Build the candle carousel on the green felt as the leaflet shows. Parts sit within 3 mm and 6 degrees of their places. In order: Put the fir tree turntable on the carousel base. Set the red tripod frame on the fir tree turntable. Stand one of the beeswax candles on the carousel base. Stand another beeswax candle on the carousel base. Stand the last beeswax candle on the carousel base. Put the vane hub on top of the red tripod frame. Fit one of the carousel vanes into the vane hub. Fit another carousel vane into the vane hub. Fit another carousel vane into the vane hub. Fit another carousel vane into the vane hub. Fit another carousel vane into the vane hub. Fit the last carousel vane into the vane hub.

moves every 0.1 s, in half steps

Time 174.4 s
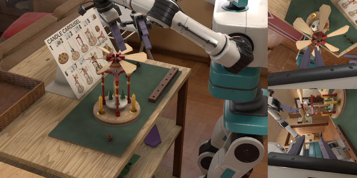C532 R516724702516504401520598507060e571685769 L488698632532595502462511592016e522639582

L488498431481444510540
R498500499 L489506427481442510540e521486439
L489508427482442508527e517498435
L488510429485442508500e512508434
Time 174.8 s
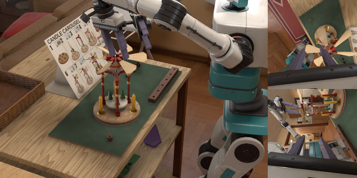C532 R516724702516504401520598507060e571686769 L486699616525597502426518565060e527636569

L488508429485442508500e517506438
L489508427485442508500e518510442
L489506427487442509500e520510443
L489506427488440508500e520516443
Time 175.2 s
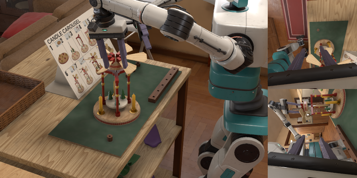C532 R516724702516504401520598507060e571686769 L483700600517599502404516524060e531638555

L489506427488440508500e520514449
L486506427489442509500e520520449
L486504427492442509500e523518451
L489504427492440509500e527512457
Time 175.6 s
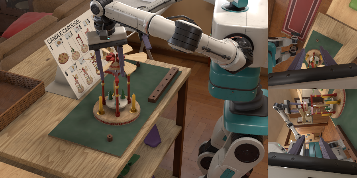C532 R516724702516504401520598507060e571686769 L480702584509600502403510478060e536642543

L489502427492440509500e528506461
L489502427495442509500e526514461
L489502427496444507500e521526460
L489502427496450507500
